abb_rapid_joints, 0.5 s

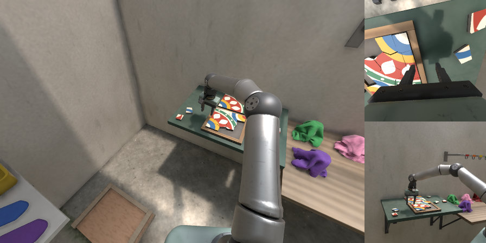R joints 15 57 38 63 -37 64 -127, 728 35 64, 11 -1 -99, 51 86 4, 53. Torso joints 469. Camera 15 154 665, 72 4 -70, 5 -100 0
MoveAbsJ [15.2,57.2,38.1,63.1,-36.9,64.2,-126.9], vmax, fine, tool0;
g_MoveTo 52.7;
Set_torso [469.5];

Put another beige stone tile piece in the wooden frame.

MoveAbsJ [0.9,69.2,39.2,39.1,-42.7,69.4,-146.8], vmax, fine, tool0;
